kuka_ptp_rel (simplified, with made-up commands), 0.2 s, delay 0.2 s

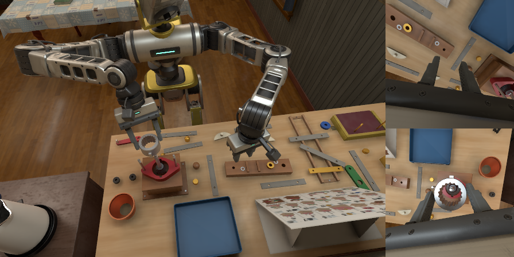R joints 122 32 -102 100 -82 76 53, 492 -85 303, 40 11 -91, 26 -96 0, 62. L joints 101 31 -91 68 -84 98 51, 550 203 222, 0 0 -100, 23 -97 0, 39. Torso joints 385. Base. Camera 838 21 827, -57 5 -82, 15 99 -4

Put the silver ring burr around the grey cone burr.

R: PTP_REL {A1 -2.49, A2 -0.21, A3 -3.81, A4 1.96, A5 -4.26, A6 -4.40, A7 3.01}
R: GRIP(51.7)
L: PTP_REL {A1 0.10, A2 -0.11, A3 0.02, A4 -0.19, A5 0.05, A6 0.13, A7 -0.07}
SET_torso({t1 -1.2})
